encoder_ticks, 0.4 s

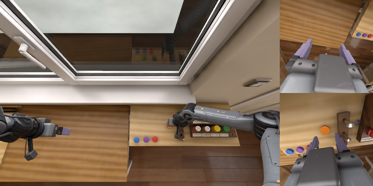R joints 56 41 -112 94 -45 -28 136, 326 -233 90, 0 0 -100, 0 -100 0, 57. L joints 19 95 -34 141 -77 -9 138, 254 388 386, 0 0 -100, 0 -100 0, 94. Torso joints 699. Base. Head 0 69. Camera 216 0 987, 36 0 -93, 0 -100 0
2685,2517,774,3115,1531,1734,3598,57,2266,3124,1659,3650,1171,1948,3615,94,699,0,0,2048,2049,2830

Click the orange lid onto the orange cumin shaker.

2651,2483,773,3051,1568,1743,3569,57,2266,3125,1659,3650,1173,1949,3614,94,699,0,0,2048,2050,2830
